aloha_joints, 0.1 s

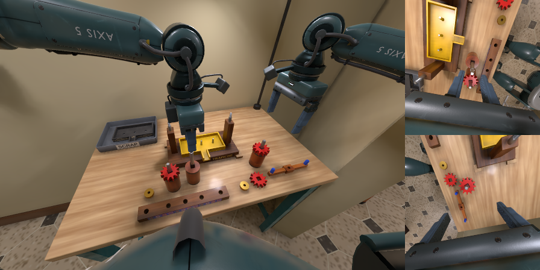R joints 114 56 -97 102 -74 100 -53, 439 -273 201, 0 0 -100, 98 18 0, 103. L joints 125 16 -106 105 -58 78 0, 369 10 189, 0 0 -100, -98 -18 0, 35. Torso joints 263. Base. Head -4 42. Camera 113 -6 438, 74 -5 -67, -7 -100 0
[2.188, 0.288, -1.850, 1.829, -1.013, 1.360, 0.005, 0.32, 1.984, 0.979, -1.684, 1.788, -1.291, 1.746, -0.934, 0.94, 0.263, 0.000, 0.000, 0.000, -0.066, 0.729]

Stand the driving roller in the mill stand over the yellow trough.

[2.173, 0.285, -1.862, 1.837, -1.031, 1.341, 0.015, 0.32, 1.984, 0.979, -1.685, 1.787, -1.291, 1.746, -0.934, 0.94, 0.263, 0.000, 0.000, 0.000, -0.066, 0.729]
